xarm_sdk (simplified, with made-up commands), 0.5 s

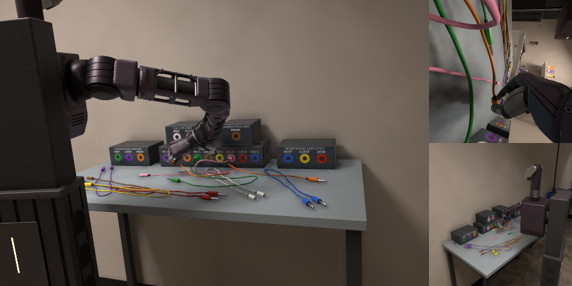R 456 -229 48, 58 52 -63, -67 74 0, 3, tips 13 28 104, 14 50 105, 6 38 53, -8 35 47, -18 35 43. Base. Camera -843 -547 363, 97 12 -19, 10 -99 -8
arm.set_servo_cartesian([455.6, -229.0, 48.4, -179.9, 51.1, -137.8])
arm.set_gripper_position(35)
arm.move_thumb(13.2, 28.1, 104.4)
arm.move_index(13.8, 50.2, 104.9)
arm.move_middle(5.5, 37.9, 52.7)
arm.move_ring(-8.0, 35.4, 47.5)
arm.move_little(-18.1, 34.7, 42.8)
base.move(0.0, 0.0, 0.0)

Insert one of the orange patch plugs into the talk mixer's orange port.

arm.set_servo_cartesian([457.8, -232.8, 62.2, -180.5, 50.4, -159.4])
arm.set_gripper_position(0)
arm.move_thumb(14.2, 37.3, 101.8)
arm.move_index(15.1, 40.6, 101.7)
arm.move_ring(-8.2, 34.7, 48.1)
arm.move_little(-17.9, 34.7, 42.7)
base.move(-0.1, 0.1, 0.0)
